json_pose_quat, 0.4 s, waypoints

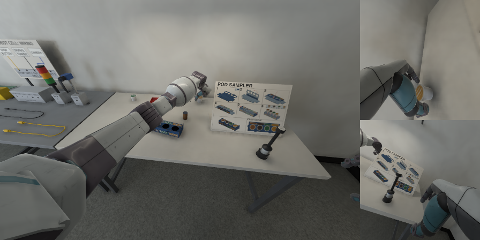R 634 -339 168, 35 17 -92, 91 19 38, 49, tips 22 11 153, 22 105 155, 9 54 93. L 1083 337 46, 23 40 -89, -89 46 -2, 45, tips 22 -13 153, 22 -103 155, 9 -54 93. Base. Head 30 40. Camera 225 42 546, 66 38 -64, 50 -87 0
{"right": {"position": [0.634, -0.339, 0.168], "rotation": [0.084, 0.609, 0.768, 0.178], "gripper": 0.049, "thumb": [0.022, 0.011, 0.153], "index": [0.022, 0.105, 0.155], "middle": [0.009, 0.054, 0.093]}, "left": {"position": [1.083, 0.337, 0.046], "rotation": [0.207, -0.508, 0.828, 0.115], "gripper": 0.045, "thumb": [0.022, -0.013, 0.153], "index": [0.022, -0.103, 0.155], "middle": [0.009, -0.054, 0.093]}, "base": [0.000, 0.000, 0.000], "head": [0.522, 0.698]}

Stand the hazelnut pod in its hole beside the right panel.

{"right": {"position": [0.634, -0.339, 0.167], "rotation": [0.081, 0.608, 0.770, 0.178]}, "left": {"position": [1.083, 0.337, 0.048], "rotation": [0.205, -0.508, 0.829, 0.116]}}
